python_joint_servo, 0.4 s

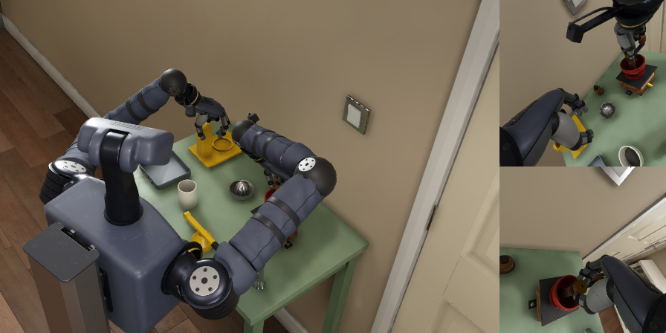R joints 112 9 -115 90 84 -94 130, 558 -59 202, 0 -1 -100, 60 -80 0, 21, tips 16 29 124, 24 65 125, 6 64 125, -10 40 60, -21 40 55. L joints 57 38 -30 109 62 -97 14, 548 187 257, 0 0 -100, -85 52 0, 35, tips 15 -22 124, 24 -72 125, 6 -72 125, -10 -40 66, -21 -39 59. Torso joints 677. Base. Camera -521 -722 1449, 59 42 -68, 62 -78 5
right.servo_j([1.956, 0.157, -2.003, 1.576, 1.463, -1.640, 2.268])
right.gripper.move(0.021)
right.move_thumb(0.016, 0.029, 0.124)
right.move_index(0.024, 0.065, 0.125)
right.move_middle(0.006, 0.064, 0.125)
right.move_ring(-0.010, 0.040, 0.060)
right.move_little(-0.021, 0.040, 0.055)
left.servo_j([1.000, 0.666, -0.520, 1.898, 1.074, -1.687, 0.243])
left.gripper.move(0.035)
left.move_thumb(0.015, -0.022, 0.124)
left.move_index(0.024, -0.072, 0.125)
left.move_middle(0.006, -0.072, 0.125)
left.move_ring(-0.010, -0.040, 0.066)
left.move_little(-0.021, -0.039, 0.059)
torso.move(0.677)
base.move(0.000, 0.000, 0.000)

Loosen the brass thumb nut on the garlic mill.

right.servo_j([1.994, 0.432, -2.014, 1.856, 1.194, -1.150, 1.571])
right.gripper.move(0.006)
right.move_thumb(0.018, 0.052, 0.116)
right.move_index(0.022, 0.053, 0.122)
right.move_middle(0.006, 0.054, 0.121)
right.move_ring(-0.010, 0.041, 0.057)
right.move_little(-0.022, 0.042, 0.051)
left.servo_j([1.001, 0.666, -0.519, 1.896, 1.075, -1.687, 0.241])
left.gripper.move(0.034)
left.move_thumb(0.015, -0.023, 0.124)
left.move_ring(-0.010, -0.040, 0.065)
left.move_little(-0.021, -0.039, 0.060)
torso.move(0.676)
